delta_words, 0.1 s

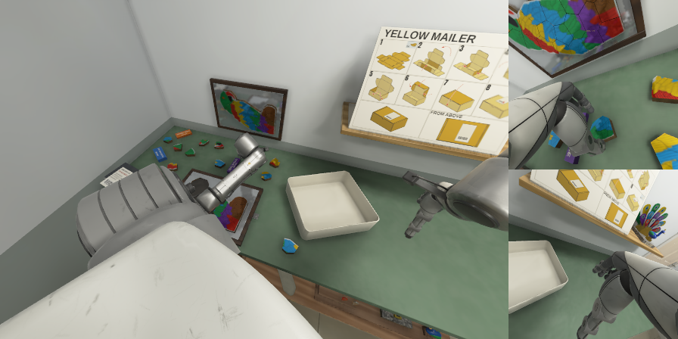R 404 414 226, 0 100 0, 77 0 64, 104, tips 9 -10 133, 25 112 135, 7 113 135, -11 113 131. L -40 674 678, 0 100 0, 20 0 -98, 38, tips 13 -14 134, 16 -88 135, 6 -47 80, -11 -44 71. Base. Head 50 47. Camera 719, 0 73 68, 100 0 0

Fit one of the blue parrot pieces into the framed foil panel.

R right 0 L down 2t500500500i500500500m500500500r500500500 B500500500
